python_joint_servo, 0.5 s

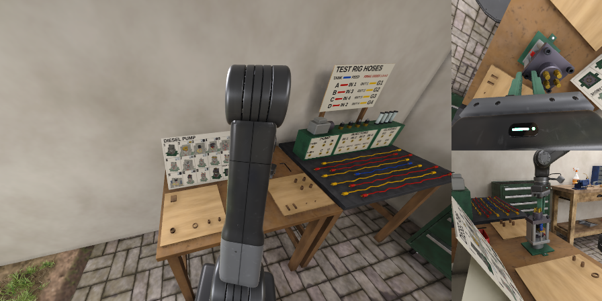R joints 2 26 98 0 57 -155, 472 -80 164, 0 0 -100, 45 89 0, 19. Torso joints 458. Base. Camera -80 11 700, 83 11 -55, 13 -99 0
arm.servo_j([0.037, 0.450, 1.704, 0.003, 0.991, -2.709])
arm.gripper.move(0.019)
torso.move(0.458)
base.move(0.000, 0.000, 0.000)

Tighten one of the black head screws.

arm.servo_j([0.036, 0.449, 1.704, 0.003, 0.992, -2.708])
arm.gripper.move(0.000)
